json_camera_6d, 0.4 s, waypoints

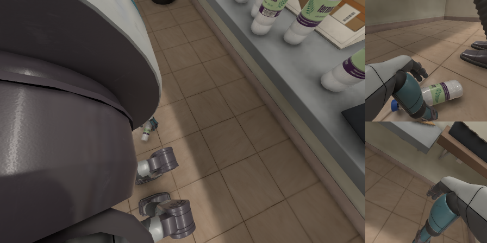R 312 569 126, -7 38 92, 95 -26 18, 119, tips 21 -14 152, 30 130 154, 6 130 155. L -287 44 1005, -10 77 63, -98 -19 8, 90, tips 21 -3 153, 33 -113 155, 9 -113 155. Base. Head 72 69. Camera 1006, 0 -36 -93
{"right": {"position": [0.312, 0.569, 0.126], "rotation": [-0.312, -0.887, 0.339, 0.947, -0.263, 0.183], "gripper": 0.119, "thumb": [0.021, -0.014, 0.152], "index": [0.030, 0.130, 0.154], "middle": [0.006, 0.130, 0.155]}, "left": {"position": [-0.287, 0.044, 1.005], "rotation": [-0.186, 0.607, -0.773, -0.978, -0.192, 0.085], "gripper": 0.090, "thumb": [0.021, -0.003, 0.153], "index": [0.033, -0.113, 0.155], "middle": [0.009, -0.113, 0.155]}, "base": [0.000, 0.000, 0.000], "head": [1.251, 1.201]}

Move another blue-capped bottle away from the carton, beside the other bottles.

{"right": {"position": [0.312, 0.569, 0.127], "rotation": [-0.312, -0.887, 0.339, 0.947, -0.263, 0.183], "gripper": 0.119, "thumb": [0.021, -0.014, 0.152], "index": [0.030, 0.130, 0.154], "middle": [0.006, 0.130, 0.155]}, "left": {"position": [-0.289, 0.064, 1.021], "rotation": [-0.185, 0.608, -0.772, -0.978, -0.192, 0.083], "gripper": 0.085, "thumb": [0.022, -0.007, 0.153], "index": [0.033, -0.112, 0.155], "middle": [0.009, -0.110, 0.155]}, "base": [0.001, -0.001, -0.001], "head": [1.251, 1.200]}
